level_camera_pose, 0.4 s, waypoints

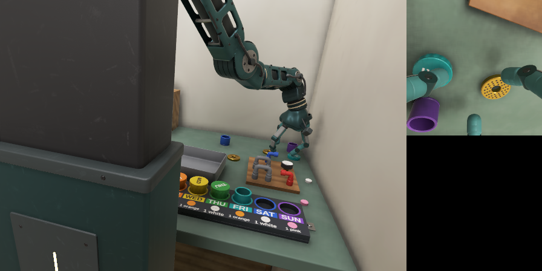R 310 285 800, -15 97 19, -89 -21 39, 68, tips 0 -41 149, 37 21 150, -37 21 149. Base. Camera 317, 3 31 95, 100 -9 0
R577571450485597519411479539068t500500500i500500500m500500500 B500500500

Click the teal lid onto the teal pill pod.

R571572448484597519411478539068t500498501
